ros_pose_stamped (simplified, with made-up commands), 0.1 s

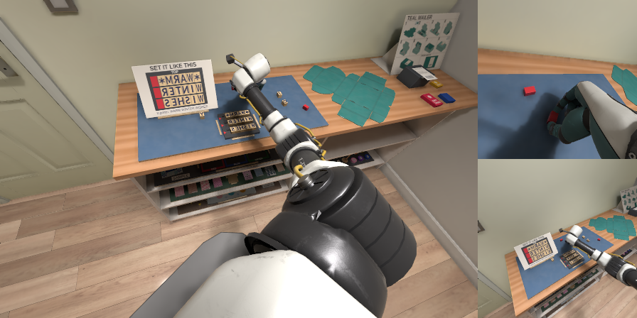R 524 -630 34, 19 7 -98, 36 -93 0, 8, tips 15 29 124, 15 62 125, 7 43 72, -10 40 64, -21 39 58. Base. Head -47 52. Camera 91 -60 567, 34 -45 -83, -73 -68 7
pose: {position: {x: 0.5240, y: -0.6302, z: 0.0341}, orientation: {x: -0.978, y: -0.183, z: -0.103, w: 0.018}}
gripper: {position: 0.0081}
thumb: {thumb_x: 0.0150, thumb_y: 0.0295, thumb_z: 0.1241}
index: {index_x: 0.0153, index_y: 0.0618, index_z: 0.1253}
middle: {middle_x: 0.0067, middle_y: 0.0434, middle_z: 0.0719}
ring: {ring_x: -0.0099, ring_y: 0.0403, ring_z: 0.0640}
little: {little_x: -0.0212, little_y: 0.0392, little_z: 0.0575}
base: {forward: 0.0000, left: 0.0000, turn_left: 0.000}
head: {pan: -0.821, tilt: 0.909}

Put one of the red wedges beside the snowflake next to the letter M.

pose: {position: {x: 0.5237, y: -0.6291, z: 0.0476}, orientation: {x: -0.977, y: -0.185, z: -0.103, w: 0.018}}
gripper: {position: 0.0000}
thumb: {thumb_x: 0.0170, thumb_y: 0.0466, thumb_z: 0.1193}
index: {index_x: 0.0177, index_y: 0.0465, index_z: 0.1199}
middle: {middle_x: 0.0067, middle_y: 0.0434, middle_z: 0.0690}
ring: {ring_x: -0.0099, ring_y: 0.0403, ring_z: 0.0611}
little: {little_x: -0.0202, little_y: 0.0402, little_z: 0.0546}
base: {forward: 0.0000, left: -0.0001, turn_left: 0.000}
